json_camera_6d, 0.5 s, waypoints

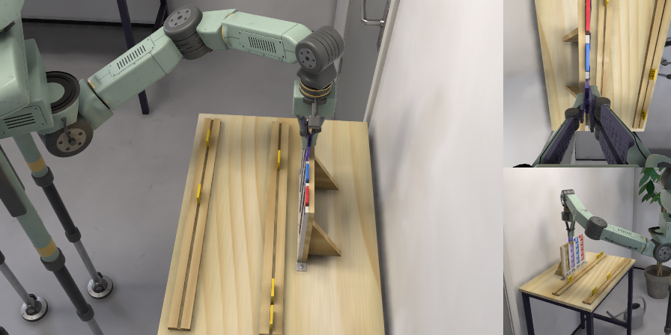R 128 -65 1189, 1 62 78, -100 -5 5, 5. Base. Camera 1156, 0 -63 -78
{"arm": {"position": [0.128, -0.065, 1.189], "rotation": [-0.072, 0.780, -0.622, -0.997, -0.052, 0.050], "gripper": 0.005}, "base": [0.000, 0.000, 0.000]}

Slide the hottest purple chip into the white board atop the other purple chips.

{"arm": {"position": [0.128, -0.047, 1.210], "rotation": [-0.072, 0.778, -0.624, -0.997, -0.052, 0.049], "gripper": 0.000}, "base": [0.000, 0.000, 0.000]}
